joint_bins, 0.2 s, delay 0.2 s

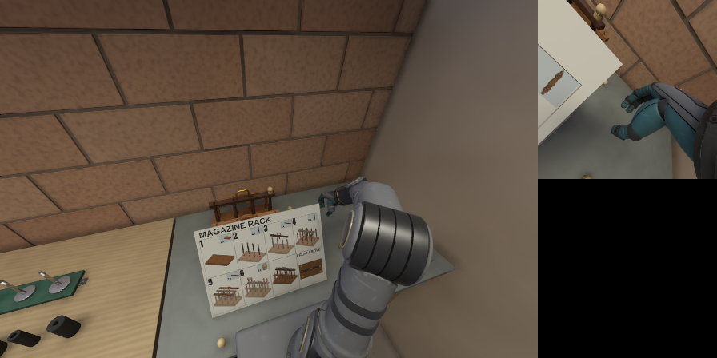R joints 41 9 0 113 43 36 -72, 436 -218 183, 0 0 -100, 100 1 0, 33, tips 13 16 104, 20 62 105, 5 63 106. Torso joints 574. Base. Camera 22 135 719, 76 -22 -61, -28 -96 0

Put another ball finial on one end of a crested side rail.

145 147 127 129 149 127 87 109 128 128 128 128 128 128 128 128 128 128 128 128 128
